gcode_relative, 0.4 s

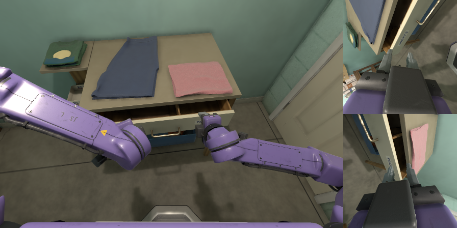R 453 -114 893, 78 8 -62, 62 7 78, 36. L 390 142 917, 59 25 -77, -67 -37 -64, 42. Base. Head 0 55. Camera 122 1 1404, 57 0 -82, 0 -100 0

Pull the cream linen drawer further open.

T1 G91 G1 X0.4 Y0.3 Z-0.3
M100 (base) -90.9 -5.0 6.6
